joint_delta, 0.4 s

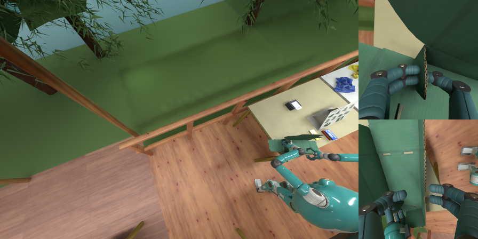R joints 124 50 -110 119 -100 52 97, 449 -57 101, 27 11 -96, -96 0 -27, 40, tips 0 -30 132, 12 27 130, -12 27 130. L joints 66 41 -54 103 -151 80 -5, 589 100 35, 61 -3 -79, 22 -95 21, 0, tips 0 11 128, 12 -5 129, -12 -6 131. Torso joints 448. Base. Camera 213 1305 1616, 38 8 -92, 5 -100 -7

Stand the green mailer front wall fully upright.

R439468465521325497630499t500502498i500500500m500499500 L493497500494500493498500t500488493i500509496m500511494 B500500500
